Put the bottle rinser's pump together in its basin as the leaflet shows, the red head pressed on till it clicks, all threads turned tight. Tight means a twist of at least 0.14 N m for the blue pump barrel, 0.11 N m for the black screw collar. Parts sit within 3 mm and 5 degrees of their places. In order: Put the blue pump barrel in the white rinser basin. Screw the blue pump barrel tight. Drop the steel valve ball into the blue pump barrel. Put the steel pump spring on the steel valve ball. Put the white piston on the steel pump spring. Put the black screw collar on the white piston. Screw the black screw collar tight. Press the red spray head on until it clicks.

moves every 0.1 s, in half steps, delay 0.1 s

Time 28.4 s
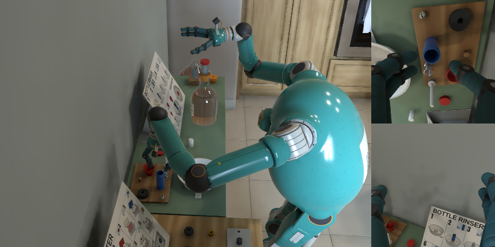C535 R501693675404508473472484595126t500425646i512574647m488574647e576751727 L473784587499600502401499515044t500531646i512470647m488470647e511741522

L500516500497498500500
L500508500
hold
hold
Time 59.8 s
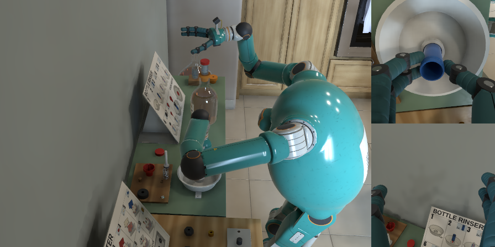C535 R501693675404508472472484595126t500425646i512574647m488574647e576751727 L513796603500600500595500469023t500520645i512481646m488481646e507732528

L500498500500528500500
L500498500500514500500
hold
hold
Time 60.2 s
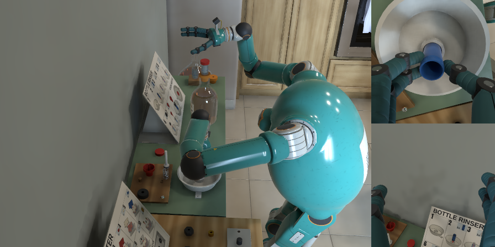C535 R501693675404508472472484595126t500425646i512574647m488574647e576751727 L513796602500600500588500453022t500520645i512480646m488482646e507732528

L499500502500514500500
L499500502500526500500
L502498501500526500500
L502498501500520500500
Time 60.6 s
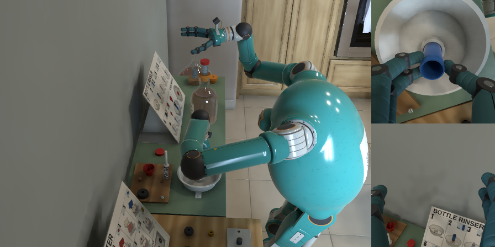C535 R501693675404508472472484595126t500425646i512574647m488574647e576751727 L512796602500600500582500443022t500520645i512480646m488483646e507732528

L502498504500512500500
Li500515495m500510496
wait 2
L500500500500500500500
hold
